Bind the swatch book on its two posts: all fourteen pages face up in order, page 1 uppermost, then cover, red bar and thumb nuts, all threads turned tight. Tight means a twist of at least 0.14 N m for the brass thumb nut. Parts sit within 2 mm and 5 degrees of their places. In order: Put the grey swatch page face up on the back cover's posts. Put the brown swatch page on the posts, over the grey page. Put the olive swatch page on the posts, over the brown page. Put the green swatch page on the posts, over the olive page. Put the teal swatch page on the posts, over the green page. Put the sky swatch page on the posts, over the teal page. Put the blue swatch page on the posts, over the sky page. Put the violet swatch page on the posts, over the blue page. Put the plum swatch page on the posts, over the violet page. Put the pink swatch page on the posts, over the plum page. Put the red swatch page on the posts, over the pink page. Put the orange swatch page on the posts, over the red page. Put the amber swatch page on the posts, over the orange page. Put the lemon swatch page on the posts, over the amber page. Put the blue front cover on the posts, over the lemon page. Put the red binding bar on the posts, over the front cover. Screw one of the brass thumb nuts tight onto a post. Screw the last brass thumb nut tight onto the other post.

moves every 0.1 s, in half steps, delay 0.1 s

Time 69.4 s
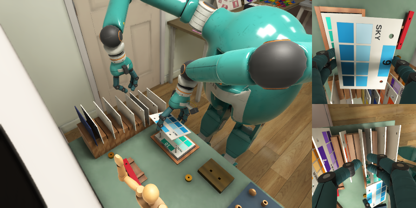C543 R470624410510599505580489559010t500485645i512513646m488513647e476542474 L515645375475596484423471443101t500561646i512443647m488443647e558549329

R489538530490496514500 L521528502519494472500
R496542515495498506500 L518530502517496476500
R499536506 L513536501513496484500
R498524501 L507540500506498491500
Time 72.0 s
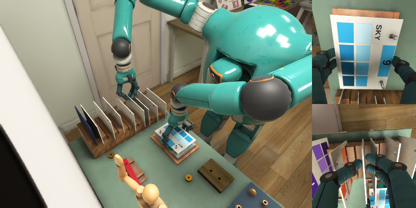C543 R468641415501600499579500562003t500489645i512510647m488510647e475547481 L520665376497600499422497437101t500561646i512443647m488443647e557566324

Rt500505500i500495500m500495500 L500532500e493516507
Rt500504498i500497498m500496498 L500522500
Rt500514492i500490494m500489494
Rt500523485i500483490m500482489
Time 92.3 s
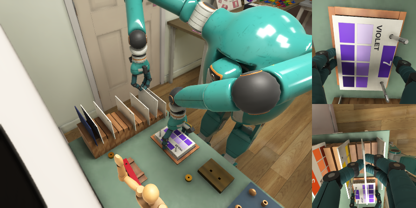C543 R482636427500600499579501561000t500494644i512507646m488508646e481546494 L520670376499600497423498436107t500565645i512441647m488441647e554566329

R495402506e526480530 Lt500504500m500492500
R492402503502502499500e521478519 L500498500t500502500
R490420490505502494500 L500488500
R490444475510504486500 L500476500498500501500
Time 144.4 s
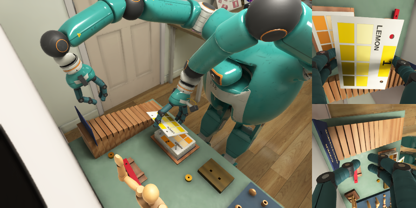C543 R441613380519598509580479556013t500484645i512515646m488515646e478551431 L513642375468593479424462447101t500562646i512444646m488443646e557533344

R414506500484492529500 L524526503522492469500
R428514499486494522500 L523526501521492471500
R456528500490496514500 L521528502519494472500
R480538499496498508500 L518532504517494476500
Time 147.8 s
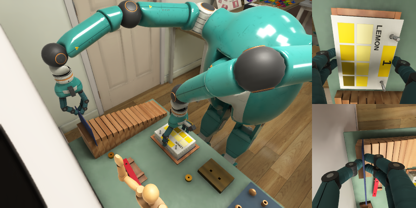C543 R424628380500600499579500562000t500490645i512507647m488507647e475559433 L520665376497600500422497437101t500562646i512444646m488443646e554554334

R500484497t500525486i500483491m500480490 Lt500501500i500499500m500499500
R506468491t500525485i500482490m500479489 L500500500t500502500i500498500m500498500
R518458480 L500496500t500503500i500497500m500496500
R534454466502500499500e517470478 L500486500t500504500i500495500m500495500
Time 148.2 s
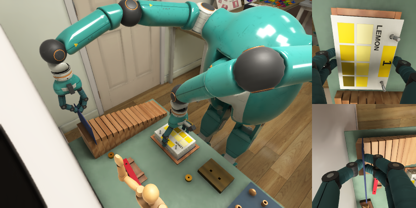C543 R425623379501600499579500562000t500492644i512506646m488506646e476557433 L520665376497600500422497437105t500564645i512442646m488442646e553555334

R551462458504502495500e519472472 L500474500500500503500t500506500i500490500m500490500
R570476470508504487500e517480478 L497462502494502509500t500504500m500492500
R582492491514506478500 L497452507489504515500
R587496505516506471500 L493442510483506522500m500499500
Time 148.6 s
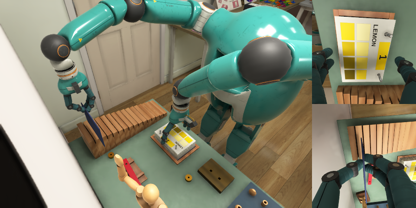C543 R438616372507600504580492560000t500492644i512506646m488506646e479552428 L520659376492600497422492438120t500569645i512432646m488432646e555550334

R589506515520508469500 L494446512481506526500
R590508517520508469500 L491444509480506527500
R592506518520508469500 L491442509481506528500
R592508518520508469500 L491442511481506528500
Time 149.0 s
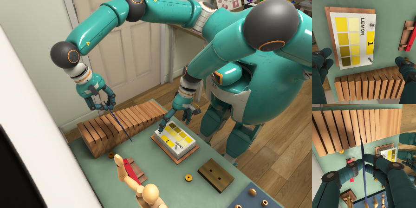C543 R458617375530594516578466552000t500492644i512506646m488506646e480551428 L518646378473595484423469444121t500570645i512432646m488432646e556536343

R590506517518508467500 L491444511480506527500e510454549
R588508516520508469500 L489448505478506528500e508462553
R580508516517508473500 L485452503479506529500e506470547
R561504510512506479500 L475464496481506528500e501486539
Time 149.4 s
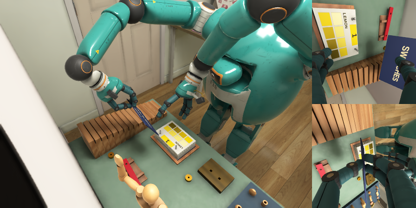C543 R478618379552581527570442541000t500492644i512506646m488506646e479553428 L515634380452583472430445454121t500570645i512432646m488432646e559526354

R538502505507504485500 L465474488481506528500e494498533
R517504503504502492500 L457486481481504526500
R504502502 L456492480483504524500e481524508
Re503494498 L467494484487504519500e484526494
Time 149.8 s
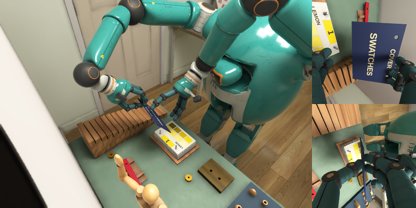C543 R486619380559575529566434536000t500492644i512506646m488506646e478554429 L506628377436567464442426466121t500570645i512432646m488432646e558525361

L481498491491504511500e488522486
L489496495
hold
hold
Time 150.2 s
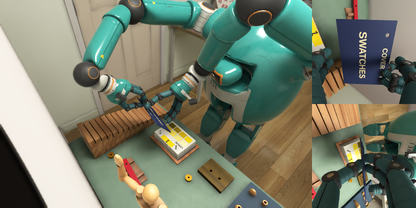C543 R486619380559575529566434536000t500492644i512506646m488506646e478554429 L502627375430560462447420471121t500570645i512432646m488432646e555529359

hold
L488508494502498503500t500495500i500505500m500505500
L477516489503498505500t500494500i500506500
L483514493m500505500
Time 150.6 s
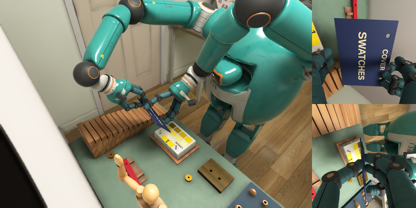C543 R486619380559575529566434536000t500492644i512506646m488506646e478554429 L500629374429560462449420470113t500566645i512435647m488436647e554532358

L494504499501500502500t500497500i500505500m500505500
Lt500498500i500505500m500505500
Lt500498500i500505500m500505500
Lt500497500i500505500m500505500
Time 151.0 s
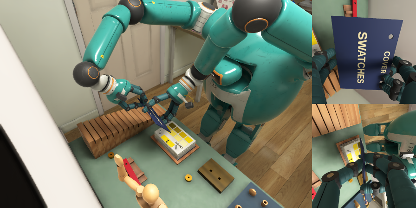C543 R486619380559575529566434537000t500492644i512506646m488506646e478554429 L499630374429559462449419469105t500563645i512440646m488440647e554532358

Lt500497500i500506500m500505500
Lt500500501i500502500m500501500
Lt500496501i500503501m500503501
Lt500495501i500503501m500503501
Lt500493501i500505501m500505501
Rt500518490i500486493m500484492
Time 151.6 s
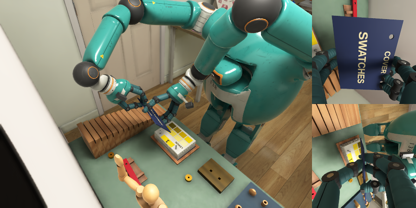C543 R486619380559575529566434536000t500492644i512506646m488506646e478554429 L499630374429559462449419469101t500561646i512443647m488443647e554532358

Rt500506497i500495498m500494498 Li500506501
Rt500499500i500501500m500501500 Lm500506500
Rt500498500i500502500m500502500
Rt500497500i500503500m500503500
R494494499t500496500i500504500m500504500 L502504499
R486488498t500486500i500513500m500514499 L506506498502500499500
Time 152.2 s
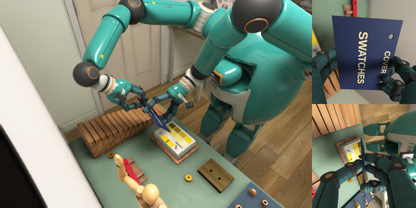C543 R486619380559575529566434537003t500489645i512509646m488509647e478554429 L499630374429559462449419469101t500561646i512443647m488443646e554532358

R479486491498500504500t500485501i500515501m500516500 L515514497506498491500
R473490480495500511500 L520518498510496486500e505496487
R474504464490498520500i500508500 L524522500514496478500e509492479
R480520451484496526500 L526522501519494472500e514488471
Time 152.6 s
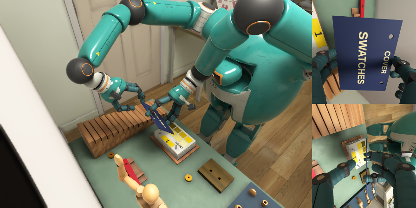C543 R480617375553581526570441539032t500474645i512524647m488524647e480553425 L504634373436569465442427463101t500561646i512443647m488443646e555532354

R482530444484496529500 L524522503521494468500
R483534441483498532500 L525524504521494468500
R483532438482498533500 L524522503520494469500
R486534439482496533500 L525524504521494468500
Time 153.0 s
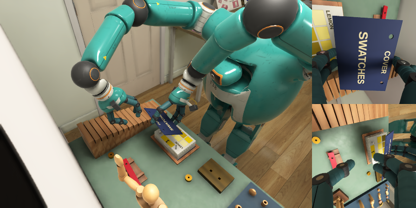C543 R476623364535592518579461546034t500474646i512526646m488525647e482553421 L509639374454585473431447452101t500561646i512443647m488443646e557531349

R484536440482496533500 L524524503521494468500e507510468
R484536440482498533500 L524524503521494468500
R487540443484498529500 L524524503520494469500
R493546446486498525500 L524526503520494469500
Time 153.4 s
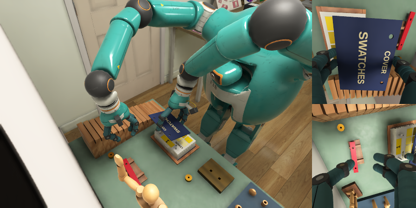C543 R472631351512599506585487552035t500474646i512526646m488525647e486552416 L514644375477596486423473442101t500561646i512443647m488443646e558534341

R504556453490498517500 L523528501518494470500
R512566462494498509500 L520530503517496473500
R520572469 L514536502512498482500
R522572472 L507540500506498491500
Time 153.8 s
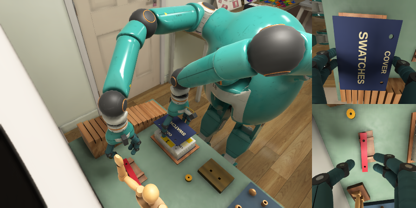C543 R473646340501600500585499553035t500474646i512526646m488525647e491562407 L520652376499600499422498437101t500561646i512443647m488443646e557546332

R518566480 L503532500
R512556486 L500522500
R507538493 L500510500
R503524498
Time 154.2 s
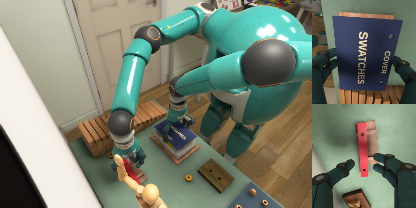C543 R476658337501600500585499553035t500474646i512526646m488525647e494570403 L520657376500600500423500437101t500561646i512443647m488443646e556550332

hold
L500500500
R500500500
hold
R498502501
R495508506501502502500 L500502500499500498500
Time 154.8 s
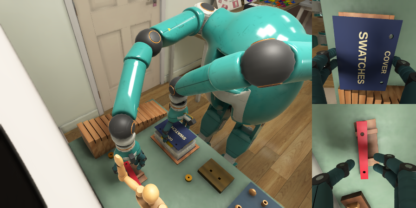C543 R476660337501600500585499553035t500474646i512526646m488525647e494572403 L520657376500600499423500437101t500561646i512443647m488443646e556550332

R492516513 L498506501496500498500
R490524514498502501500 L498510501496500498500
R491528511498504501500 L498512501
R495530506500502500500 L501512502
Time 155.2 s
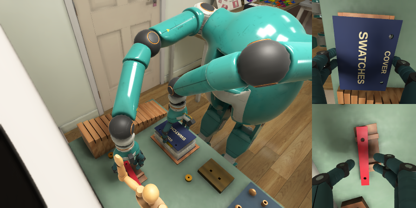C543 R474664339500600500586500552035t500474646i512526646m488525647e493573404 L520659376502600497423500437101t500561646i512443647m488443646e554551334

R501528502 L500512500
R502518499 L500510500
R500512500 L500506500
L500504500
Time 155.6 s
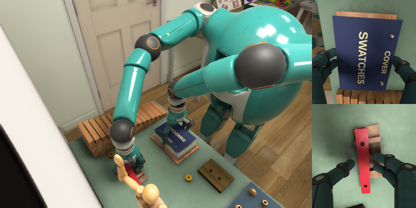C543 R474669339500600500586500551035t500474646i512526646m488525647e494578404 L520661376502600497423500437101t500561646i512443647m488443646e554553334

R500502500
hold
hold
Rt500505500i500496500m500495500 L500506500t500493501i500505500m500506501
L500512500t500492501
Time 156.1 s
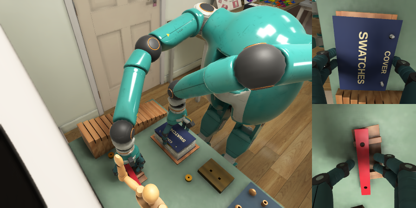C543 R474669339500600500586500551033t500474646i512525646m488525647e494578404 L520662376502600497423500437101t500561646i512443647m488443646e553554334

Rt500505500i500496500m500495500 L500512500
Rt500505500i500496500m500495500 L500510500
Rt500505500i500496500m500495500 L500506500i500506501m500507501
Rt500505500i500496500m500495500 L500504500
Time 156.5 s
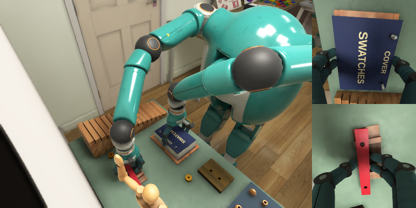C543 R474669339500600500586500551023t500480646i512521646m488519647e494578404 L520664376501600497423499437101t500561646i512443646m488443646e553555335

Rt500505500i500496500m500494500
Rt500500499i500496500m500499499
Rt500503499i500499500m500497499
Rt500507497i500497499m500495498
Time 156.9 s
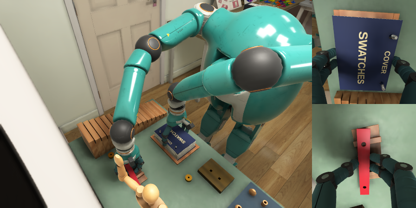C543 R474669339500600500586500551019t500481646i512518647m488517647e494578404 L520664376501600497423499437101t500561646i512443647m488443646e553555335

Rt500509497m500494498
Ri500496498
Lt500495501i500504501m500505501
Rt500507498 Lt500498500i500501500m500502500
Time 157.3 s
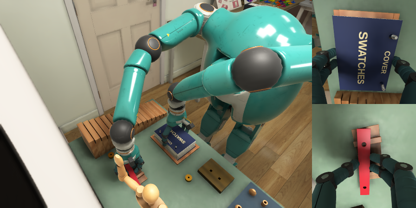C543 R474669339500600500586500551018t500483645i512518646m488517647e494578404 L520664376501600497423499437101t500561646i512443647m488443646e553555335

Lt500501500i500499500m500499500
R500496500 L500500500t500502500i500498500m500498500
R500490500 L500494500t500503500i500497500m500497500
R501478502 L500482500t500504500i500495500m500495500
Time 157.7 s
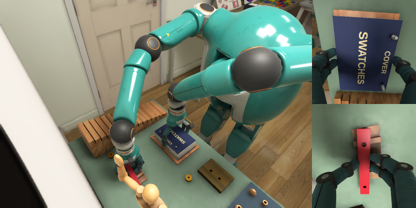C543 R474669339500600500586500551018t500483646i512518646m488517647e494578404 L520664376502600497423500437105t500563645i512442647m488442646e553555335

R506470505e495464503 L502470496500498500500i500494500m500493500
R513468515500496500500 L512462482500492500500m500495500
R523468525500494500500 L524462465500484500500
R535470539500492500500 L539468445500478500500t500499500e541454458
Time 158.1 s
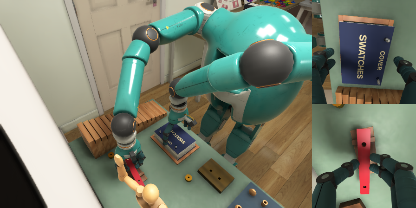C543 R476662342500600500585500553018t500483646i512518646m488517647e492570405 L522657373501600497425499433114t500567645i512436647m488435646e555551332

R542472546500490500500 L551472430501470502500e553456450
R545474549502490499500 L554476425501468502500e561462444
R544472548502490499500 L555476422501468502500e567466445
R545480549502490499500 L556478421502466499500e572470446
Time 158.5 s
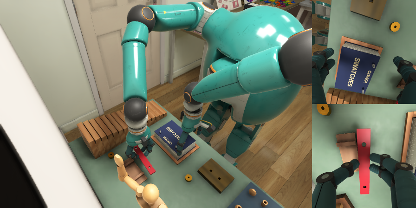C543 R485656351499600500581501559018t500483646i512518646m488517647e488556411 L532651358500600499442499419114t500566645i512436647m488435646e566541322

R545486546502492499500 L555478422502466499500
R547492542 L552478424500468500500
R549500541 L549482431500470500500e578490454
R546500536 L536484450500478500500e567502460
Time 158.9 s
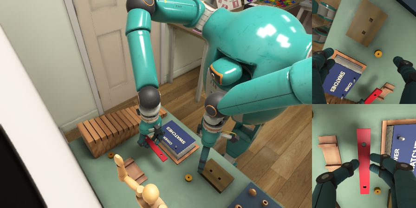C543 R496654361500600500578500562018t500483646i512518646m488517647e488547416 L544647341500600500464500407114t500566645i512436647m488435646e583535310

R542502534 L521490468500486500500e546508472
R530502525499500498500 L511496485
R518500514
R509502509
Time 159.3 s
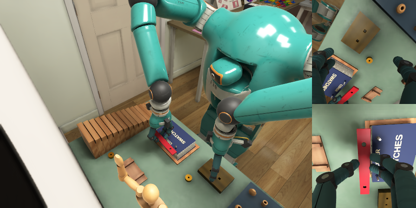C543 R504654368500600500578500562018t500483646i512518646m488517647e490541416 L549645335500600500472500404114t500566645i512436647m488435646e594536304

R501500502
hold
hold
R506500505500498500500 Lt500495500i500504500m500505500
R511500512500496500500 Lt500488500i500512500m500512500
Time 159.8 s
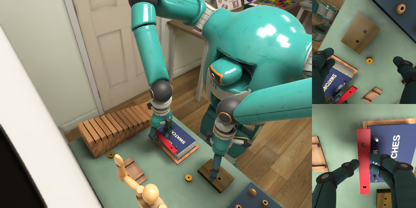C543 R504654368500600500578500562018t500483646i512518646m488517647e490541416 L549645335500600500472500404114t500566645i512436647m488435646e594536304

R516500516500496500500 Lt500488500m500512500
R520500518497496500500 Lt500491500i500512500m500512500
R516502516497496500500 Lt500495500i500512500m500512500
R511506512 Lt500496500i500512500m500512500
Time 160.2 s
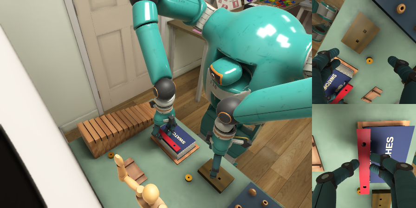C543 R508654372500600499576501565018t500483646i512518646m488517647e492538417 L549645335500600500472500404088t500554645i512448647m488449646e594536304

R506510505 Lt500495500i500512500m500512500
R501512502 Lt500493500i500512500m500512500
R500512500 Lt500491500i500512500m500512500
R500510500 Lt500491500i500512500m500512500
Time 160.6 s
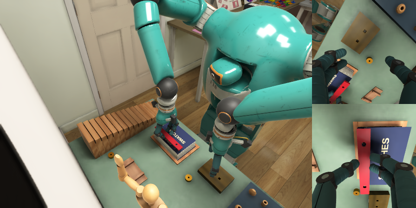C543 R509656373500600499576501565018t500483646i512518646m488517647e492539416 L549645335500600500472500404068t500548646i512463647m488463646e594536304

R500508500 Lt500491500i500511500m500511500
R500506500 Lt500489500i500505500m500505500
R500504500 Lt500488500i500504500m500504500
Lt500488500
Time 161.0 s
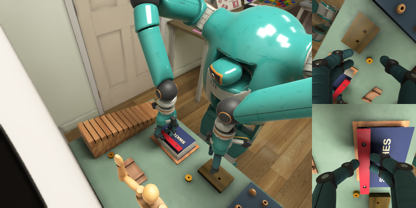C543 R509658373500600499576501565018t500483646i512518646m488517647e492540415 L549645335500600500472500404048t500538646i512473647m488473647e594536304

Lt500498499i500504499m500504499
Lt500497500i500501500m500501500
Lt500498500i500502500m500501500
R500500500 Li500499500m500499500
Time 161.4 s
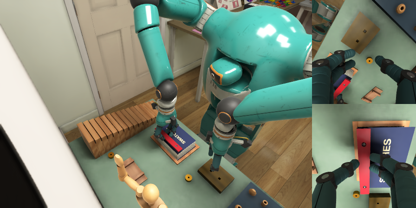C543 R509658373500600499576501565018t500483646i512518646m488517647e492540415 L549645335500600500472500404037t500529645i512476646m488476646e594536304

R500502500 Li500502500m500501500
R500506500 Lt500499500i500499500m500499500
R500510500e493512500 Lt500499500
R500510500e490516503
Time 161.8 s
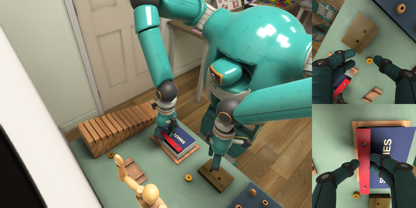C543 R509659373500600499576501565018t500483646i512518646m488517647e492541415 L549645335500600500472500404034t500527645i512476646m488476646e594536304

R498508501e489514505
Re495506503
R500502500
hold
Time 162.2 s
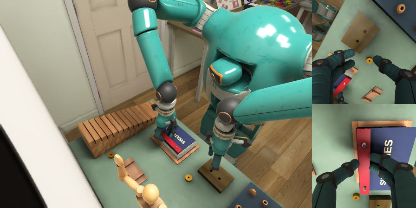C543 R509660373500600499576501565018t500483646i512518646m488517647e490543415 L549645335500600500472500404034t500526645i512475647m488475646e594536304

hold
Rt500504499i500498500m500497499
Rt500501500i500500501m500500501
Rt500499500i500502500m500502500
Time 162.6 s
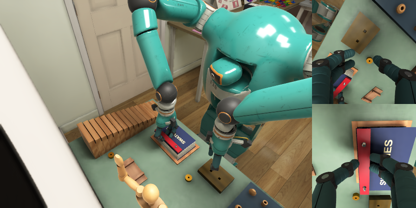C543 R509660373500600499576501565019t500482646i512519646m488517647e490543415 L549645335500600500472500404034t500526645i512475647m488475646e594536304

Rt500497500i500503500m500503500
R500496500t500496500i500504500m500505500
R500488500t500492499i500508500m500508500
R497474500500494500500t500494499i500506500
